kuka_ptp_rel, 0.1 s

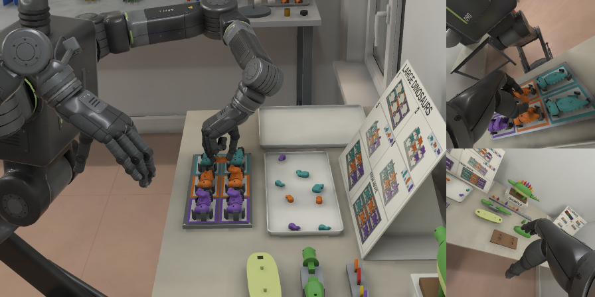R joints 105 90 -58 121 -87 94 -149, 357 -399 312, 0 0 -100, 100 0 0, 96, tips 15 -12 123, 21 106 124, 4 106 125, -13 107 122, -28 104 102. L joints 100 31 -104 93 129 -86 -103, 389 105 75, 1 1 -100, 93 35 2, 12, tips 15 -28 124, 15 -65 125, 7 -44 71, -10 -40 63, -22 -40 57. Torso joints 238. Base. Camera 779 -1266 827, -24 86 -46, 97 25 -4

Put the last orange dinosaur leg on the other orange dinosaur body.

R: PTP_REL {A1 -0.10, A2 -0.01, A3 -0.10, A4 0.10, A5 -0.09, A6 -0.11, A7 0.09}
L: PTP_REL {A1 -0.29, A2 -2.25, A3 0.09, A4 0.90, A5 -1.43, A6 -2.33, A7 -3.77}
L: GRIP(0.0)
SET_torso({t1 0.8})
